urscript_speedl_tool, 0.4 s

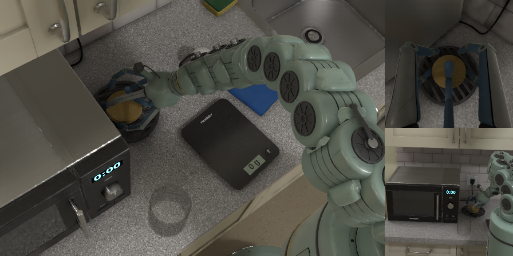R -64 1065 597, -66 74 11, 69 54 48, 81, tips 0 -48 191, 46 -15 192, 31 42 192, 23 -32 116, -49 -16 192. Camera 1114, 10 89 45, 99 -11 0

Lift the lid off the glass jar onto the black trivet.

speedl(in_tool([0.000, 0.000, 0.000, 0.00, 0.00, 0.00]), a=5)
rq_move(117)
set_thumb([0.000, 0.000, 0.000])
set_index([0.000, 0.000, 0.000])
set_middle([0.074, 0.101, 0.002])
set_ring([0.000, 0.000, 0.000])
set_little([-0.121, -0.039, 0.002])
